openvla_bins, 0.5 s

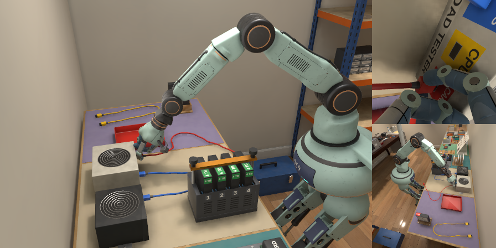R -177 116 1214, -52 75 41, -85 -41 -33, 27, tips 0 29 102, 10 -11 137, -19 -9 142. Base. Camera 757, -2 -87 -49

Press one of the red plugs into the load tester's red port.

128 126 131 128 128 128 22 128 128 128 128 128 128 128 128 128 128 128 128
